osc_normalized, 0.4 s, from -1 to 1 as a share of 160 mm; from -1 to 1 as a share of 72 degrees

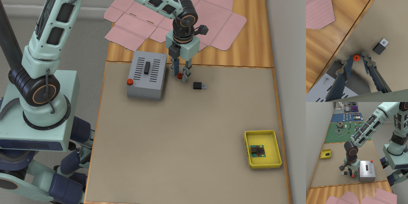R 449 201 25, 0 0 -100, 78 -62 0, 30. Base. Camera 417 -712 1176, -4 56 -82, 100 6 -1

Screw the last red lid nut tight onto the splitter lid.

[-0.005, 0.003, -0.004, 0.000, 0.000, 0.000, 0.98, 0.000, 0.000, 0.000]
